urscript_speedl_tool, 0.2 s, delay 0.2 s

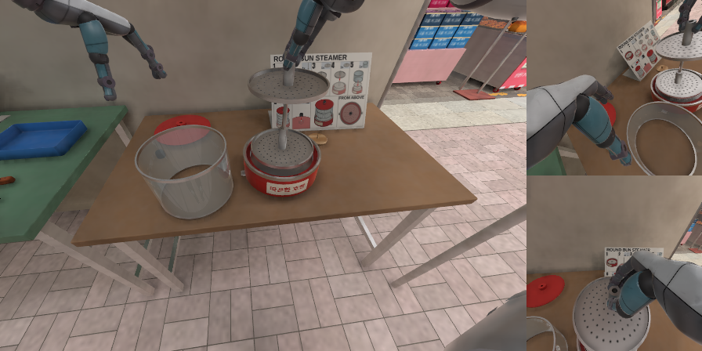R 63 132 487, -41 90 18, 31 -5 95, 14, tips 22 41 152, 34 75 154, 9 76 154. L -299 175 473, 16 98 -8, -39 -1 -92, 119, tips 21 14 152, 30 -130 154, 6 -130 154. Base. Camera 489, 0 73 69, 100 0 0

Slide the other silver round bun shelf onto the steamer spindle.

speedl(in_tool([-0.010, -0.004, 0.017, 0.00, 0.00, 0.00]), a=5) # right
rq_move(254) # right
set_thumb([0.000, 0.000, 0.000]) # right
set_index([0.000, 0.000, 0.000]) # right
set_middle([0.000, 0.000, 0.000]) # right
speedl(in_tool([0.000, 0.000, 0.000, 0.00, 0.00, 0.00]), a=5) # left
rq_move(0) # left
set_thumb([0.000, 0.000, 0.000]) # left
set_index([0.000, 0.000, 0.000]) # left
set_middle([0.000, 0.000, 0.000]) # left
set_base([0.000, 0.000, 0.00])
